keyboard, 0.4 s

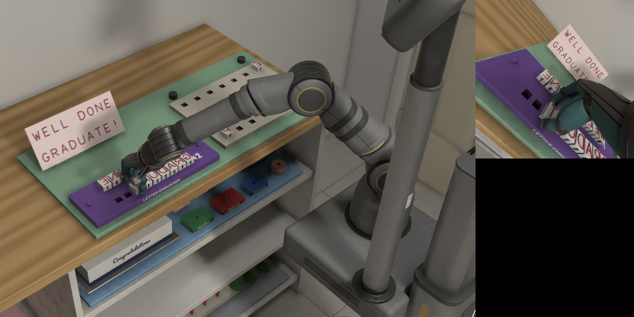R -198 1103 1154, 0 100 0, -69 0 73, 25, tips 12 20 105, 18 57 105, 3 57 105. Base. Camera 1146, 2 66 75, 100 -3 0

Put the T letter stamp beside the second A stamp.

> r12 w1 z6 thumb -1 -6 0 index 0 4 0 middle 0 4 0
